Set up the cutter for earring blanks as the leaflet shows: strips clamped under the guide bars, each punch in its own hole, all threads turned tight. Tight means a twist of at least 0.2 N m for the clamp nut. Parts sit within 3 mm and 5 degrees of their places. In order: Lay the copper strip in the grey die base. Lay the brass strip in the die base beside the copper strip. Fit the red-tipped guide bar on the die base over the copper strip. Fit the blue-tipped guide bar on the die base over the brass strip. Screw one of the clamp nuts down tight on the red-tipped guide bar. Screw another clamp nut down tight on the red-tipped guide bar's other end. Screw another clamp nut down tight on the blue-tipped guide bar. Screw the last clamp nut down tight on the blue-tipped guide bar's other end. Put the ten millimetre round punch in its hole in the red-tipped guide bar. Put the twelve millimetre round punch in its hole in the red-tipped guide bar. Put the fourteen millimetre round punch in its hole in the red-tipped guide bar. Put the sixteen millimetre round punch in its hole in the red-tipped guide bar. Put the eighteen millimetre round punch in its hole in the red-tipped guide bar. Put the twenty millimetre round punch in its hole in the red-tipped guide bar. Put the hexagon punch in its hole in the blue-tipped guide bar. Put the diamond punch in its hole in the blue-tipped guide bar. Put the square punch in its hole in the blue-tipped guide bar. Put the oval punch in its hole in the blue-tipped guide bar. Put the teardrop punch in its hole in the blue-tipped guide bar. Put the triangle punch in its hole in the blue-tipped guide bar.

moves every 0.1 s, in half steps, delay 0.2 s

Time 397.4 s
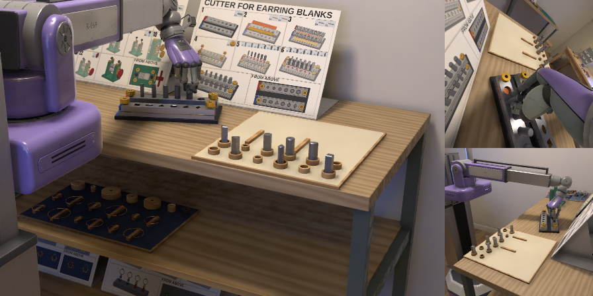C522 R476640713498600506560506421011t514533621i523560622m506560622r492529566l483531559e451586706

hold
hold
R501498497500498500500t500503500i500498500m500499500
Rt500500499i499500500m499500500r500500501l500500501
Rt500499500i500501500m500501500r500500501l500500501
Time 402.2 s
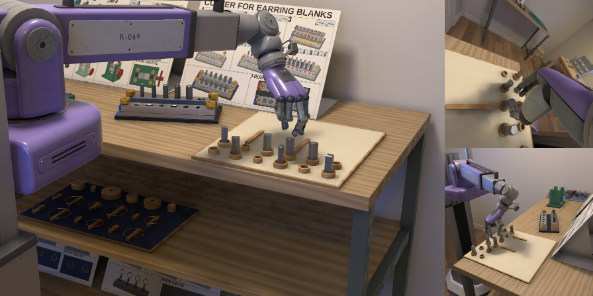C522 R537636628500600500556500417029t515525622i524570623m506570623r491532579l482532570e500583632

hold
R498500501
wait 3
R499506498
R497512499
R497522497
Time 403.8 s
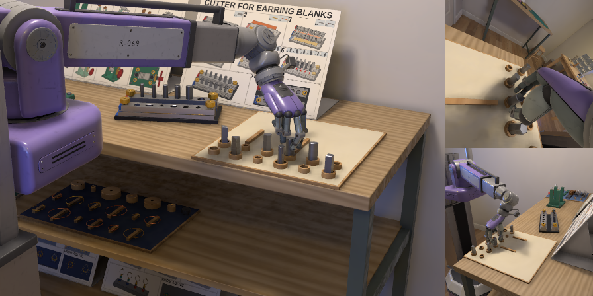C522 R536645628500600500556500417029t515525622i524570623m506570623r491532579l482532570e499590632

Rt500504500i500498500m500497500
Rt500505500i500496500m500495500
Rt500505500
Rt500504500i500496500m500495500
Rt500504500i500496500m500495500
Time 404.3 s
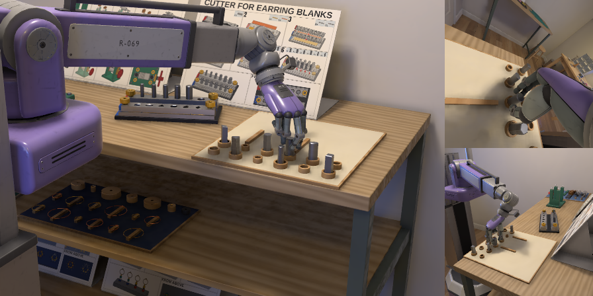C522 R536645628500600501556500417022t515529622i524567623m506567623r491532579l482532570e499590632

Rt500504500i500496500m500498500
Rt500504500i500496500m500501500
Rt500499500i500496499
Rt500501499i500499500m500497499
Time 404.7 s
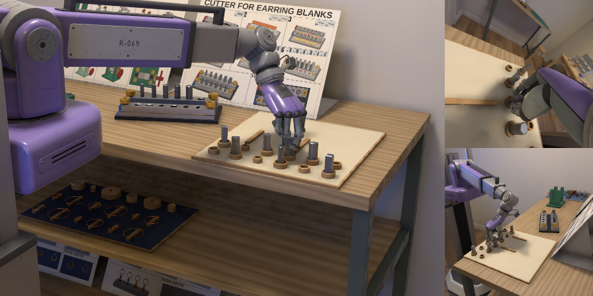C522 R536645628500600501556500417015t515533622i524563623m506564623r491532579l482532570e499590632

Rt501506498i499498500m500495499r500499496l501500498
Rt501506498i499500500m500496499l501499496
Ri499498500r500499496
R500498500r500499496l501499496
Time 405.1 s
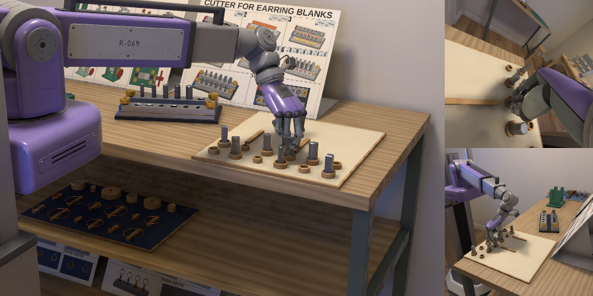C522 R536645628500600501556500417014t515533622i524562623m507563623r491531577l482532569e499590632

R500496500r500499496
R500492500r500499496l501500497
R499486498r500499496
R499480498r500499496l501500498
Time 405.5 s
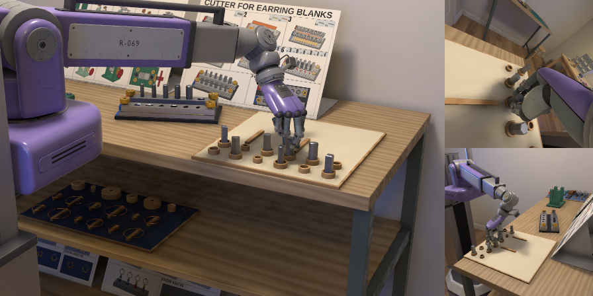C522 R536645628500600501556500417014t515534622i523562623m507563623r492530573l483531564e499590632

R499474498t500505499
R499468498m500496499r500500497
R499464498t500507498i500497499r500500497
R500468500i500496499m499495498r500500497l501500499
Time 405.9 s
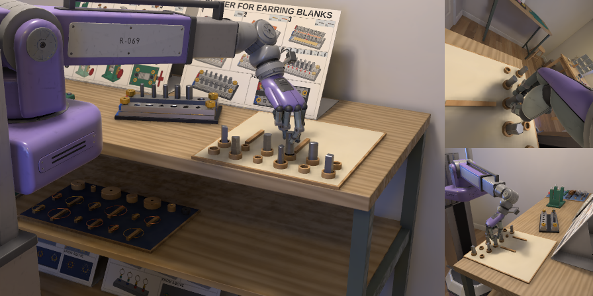C522 R536640628500600501556500417014t515533622i523562623m507563623r492529570l483531561e499587632

R500476500r500500497
R499484498r500500497l501500499
Rt500508498
hold
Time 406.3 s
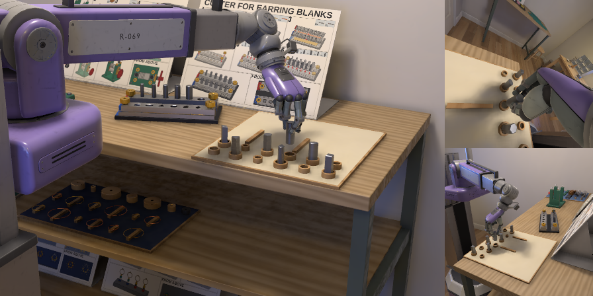C522 R536635628500600501556500417013t515534622i524561622m506562623r492529568l483531560e499582632

hold
R497488503500498500500
R492478507500494500500
R479464519500484500500
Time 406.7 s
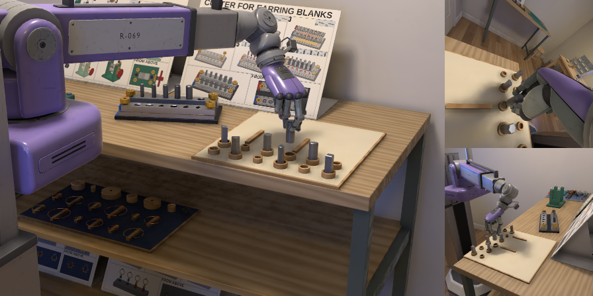C522 R536634628500600501556500417013t515534622i524561623m506563623r492529567l483531559e499582632

R465460531500470500500r499500497
R448470550500454500500
R436486563500444500500
R428494574501436502500
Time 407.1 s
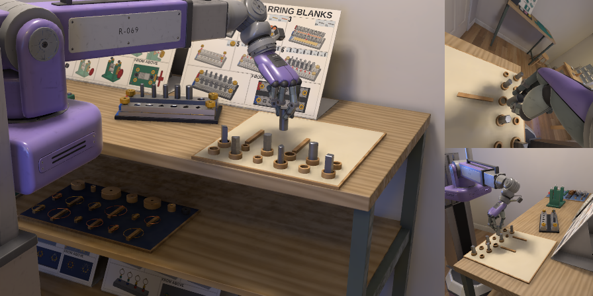C522 R531628633500600500568500426013t515534622i524561623m506563623r492529566l483531559e494577633

R425498578503432501500
R428498581503430501500
R429500584503428501500
R433498587503430501500
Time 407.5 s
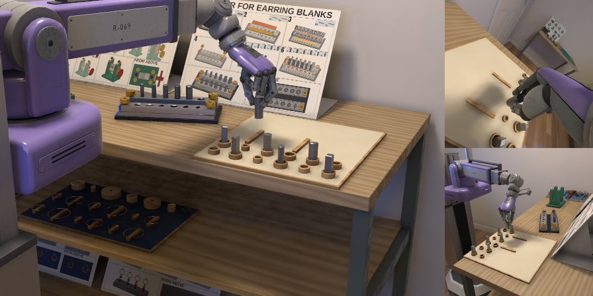C522 R517627648500600500593500463013t515534622i524561623m506563623r492529566l483531559e477575635

R435498589503430501500
R438498592503430501500
R443500592503430501500
R449500596503430501500
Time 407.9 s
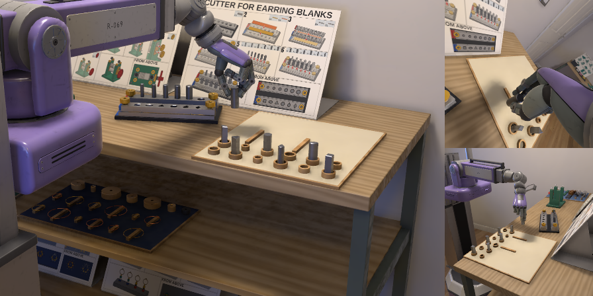C522 R503627666499600500599501512013t515534622i524561623m506563623r492529566l483531559e465575637

R452498599501428504500
R455498602501428504500
R457498602503430503500
R463500600503432501500
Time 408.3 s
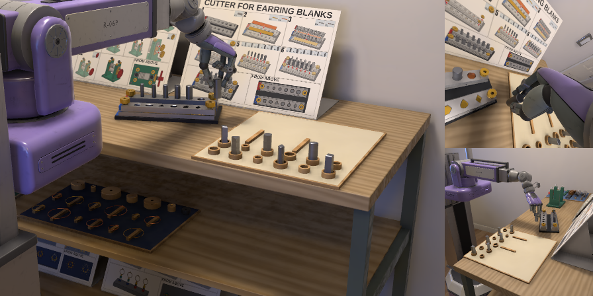C522 R493627686498600498582502557013t515534622i524561623m506563623r492529566l483531559e461575644

R467506594503436501500
R474522578503448503500
R480536559503460503500
R488536537503474501500
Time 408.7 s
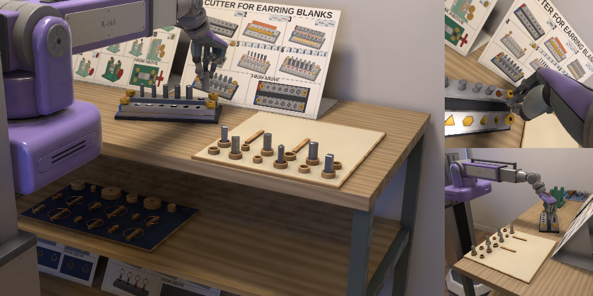C522 R485628706499600498548502588013t515534622i524561623m506563623r492529566l483531559e464575656

R494526517501486502500
R500512504
hold
hold
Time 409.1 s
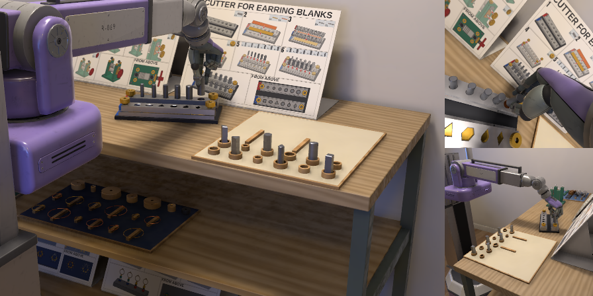C522 R483635712498600498534503594013t515534622i524561623m506563623r492529566l483531559e467581663

R499496498502500499500
hold
hold
R501498497500494500500
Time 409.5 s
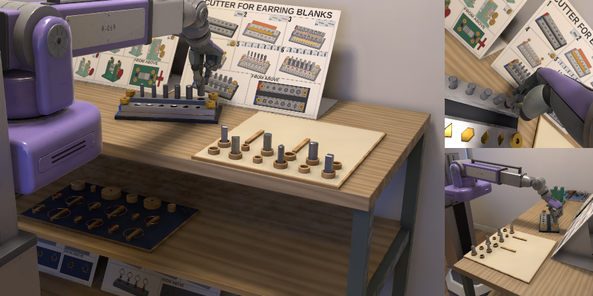C522 R483635713498600498533502594013t515534622i524561623m506563623r492529566l483531559e467582663

R501498497498488501500
R501498497499474503500
R501496497499464503500
R503496497499468503500
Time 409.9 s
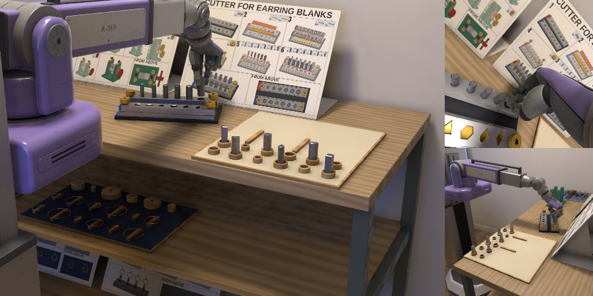C522 R483635713498600498528503596013t515534622i524561623m506563623r492529566l483531559e468582663

R501496497498480501500
R501498497498490501500
hold
hold
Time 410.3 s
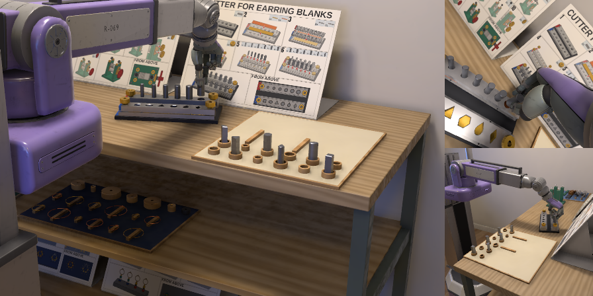C522 R483635713498600496509504600013t515534622i524561623m506563623r492529566l483531559e473581664

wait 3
R499496496
hold
hold
R501498497
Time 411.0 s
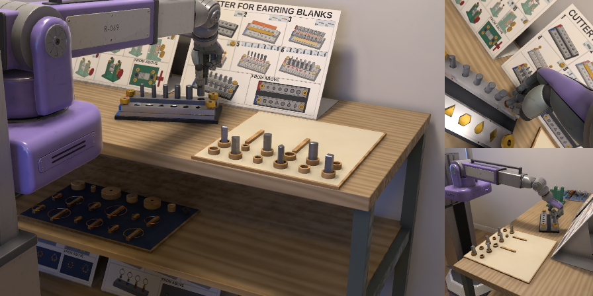C522 R483635712498600496508505600013t515534622i524561623m506563623r492529566l483531559e474581664

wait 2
R501498497500488500500
R501498497503476501500
R502502499503474501500
R501506497503480501500
R501508497500488500500
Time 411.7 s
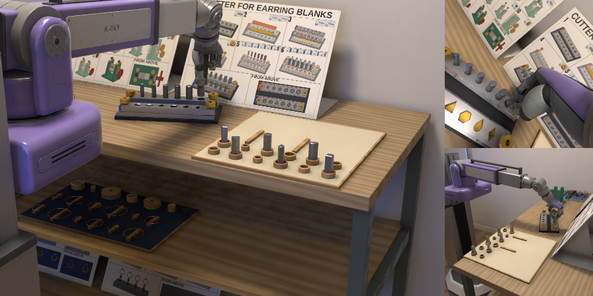C522 R483635712498600496501504600013t515534622i524561623m506563623r492529566l483531559e475581664

R501506497
R501504497500508500500
R499500498500520500500
R499500498500526500500
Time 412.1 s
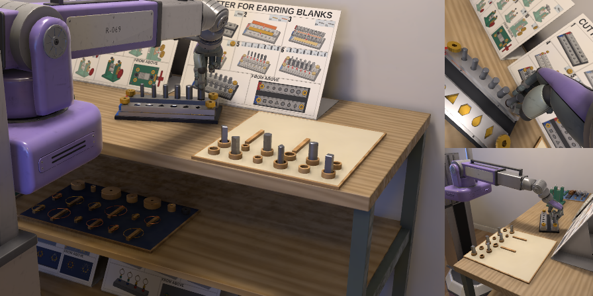C522 R483637712498600496491504599013t515534622i524561623m506563623r492529566l483531559e478583665

R499498498500530500500
R499500498500530500500
R499500498500530500500
R501500497502526499500
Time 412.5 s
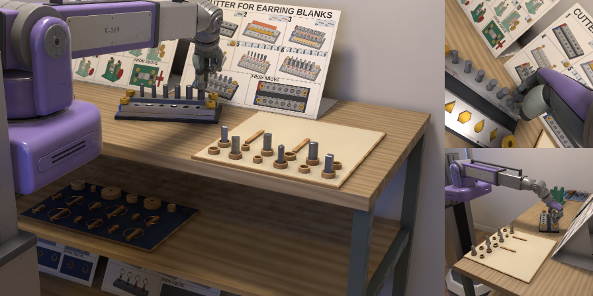C522 R483638712497600496507504600013t515534622i524561623m506563623r492529566l483531559e474584664

R501500497502520499500
R499498498500512500500
R499498498
hold
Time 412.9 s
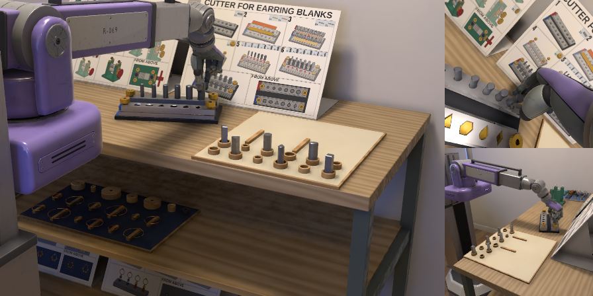C522 R483638712496600498525503597013t515534622i524561623m506563623r492529566l483531559e470584663

hold
R501500497502494499500
R501504497500488500500
R501506497500484500500
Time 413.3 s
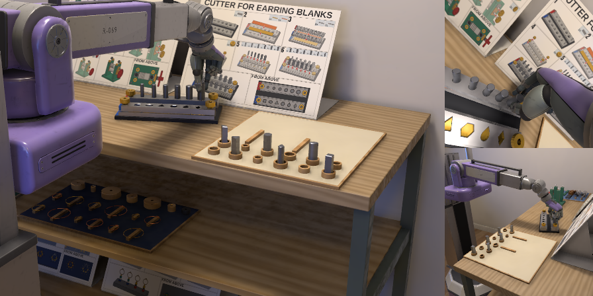C522 R483638712496600497527504596013t515534622i524561623m506563623r492529566l483531559e470584664

R499508498500482500500
R499506498500484500500
R501504497500488500500
R501500497
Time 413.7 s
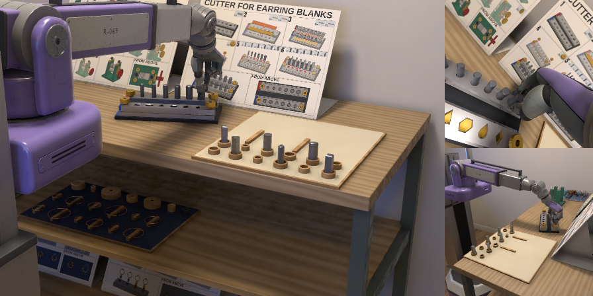C522 R483640712497600497517504598013t515534622i524561623m506563623r492529566l483531559e472586664

hold
hold
Rt500504499i499498500m500498500r500500499l500500501
Rt501500500i501500500m500499500r500500501l499500500
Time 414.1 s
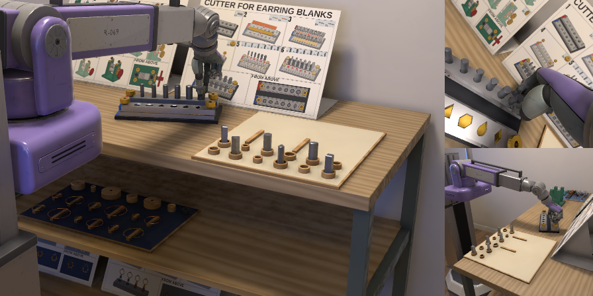C522 R483641712497600497512504599013t515534622i524561623m506563623r492529566l483531559e473586664

Rt500499500i500501500m500501500r500500499l501500500
Rr500500499l501500500
Rt500499500i500501500m500501500r500500499
Rt500499500i500502500m500501500
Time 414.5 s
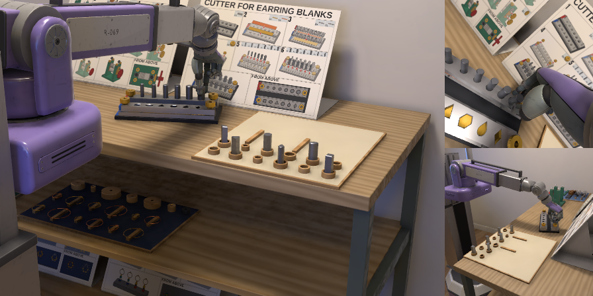C522 R483641712497600497512504599015t515533622i524562623m506564623r492529566l482531559e473586664

Rt500495500i500505500m500505500r500500501l500500501
Rt500495500i500505500r499501506l500500506
Rm500503500r499501506l500500505
Ri500501500r499501506l500500506
Rr500502506l500502507
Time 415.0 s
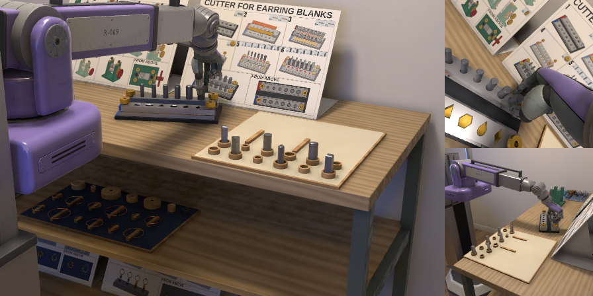C522 R483641712497600497512504599024t515529622i524567623m506568623r492529568l482530560e473586664

Rr500501503
Rr500501503
Rm501500500l500501502
hold
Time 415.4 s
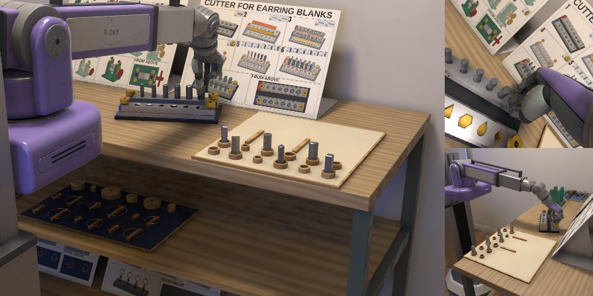C522 R483641712497600497512504599026t515527622i524568623m506569623r491531576l482532568e473586664

Rl500500502
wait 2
R499494498
R499490498
R501482497
R501476497
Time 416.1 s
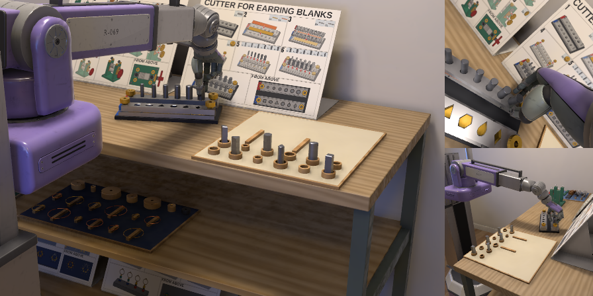C522 R483640712497600497512504599026t515527622i524568623m507569623r491531578l482532571e473586664

R501470497
R499470498
R499478498
hold
